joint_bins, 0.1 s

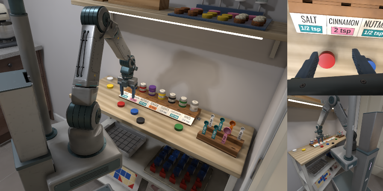R joints -50 23 -16 119 10 36 -5, 411 263 907, 5 3 -100, 54 -84 0, 66. Torso joints 495. Base. Camera -134 -684 1544, 50 71 -50, 84 -55 6

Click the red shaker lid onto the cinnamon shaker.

120 128 123 132 130 127 128 153 128 128 128 128
